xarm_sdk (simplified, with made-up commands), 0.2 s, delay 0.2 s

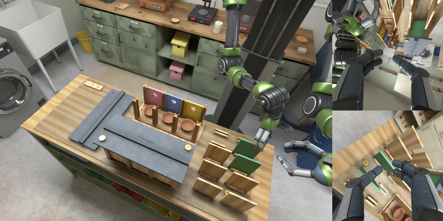R 506 205 237, 52 18 -84, 82 -38 43, 21, tips 0 -19 145, 12 19 146, -12 19 147. L 635 236 423, -29 -76 -58, 95 -18 -25, 21, tips 0 20 146, 12 -18 146, -12 -19 146. Base. Camera 1060 54 936, -53 -33 -78, -56 82 4
right.set_servo_cartesian([506.2, 205.3, 236.9, 153.0, -20.1, 75.2])
right.set_gripper_position(141)
right.move_thumb(0.0, -19.4, 144.9)
right.move_index(11.5, 18.5, 146.4)
right.move_middle(-11.5, 18.5, 146.9)
left.set_servo_cartesian([634.7, 235.6, 423.4, -156.8, 50.8, 97.7])
left.set_gripper_position(143)
left.move_thumb(0.0, 19.8, 145.6)
left.move_index(11.5, -18.3, 146.4)
left.move_middle(-11.5, -18.7, 146.5)
base.move(0.0, 0.0, 0.0)

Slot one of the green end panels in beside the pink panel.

right.set_servo_cartesian([515.6, 211.8, 238.8, 143.6, -19.3, 96.4])
right.set_gripper_position(150)
right.move_thumb(0.0, -20.6, 144.8)
right.move_index(11.5, 19.5, 146.1)
right.move_middle(-11.5, 19.2, 147.2)
left.set_servo_cartesian([634.8, 235.4, 423.4, -156.8, 50.8, 97.7])
left.set_gripper_position(144)
left.move_thumb(0.0, 19.7, 145.6)
left.move_index(11.5, -18.7, 146.5)
left.move_middle(-11.5, -18.5, 146.6)
base.move(0.0, 0.1, 0.0)
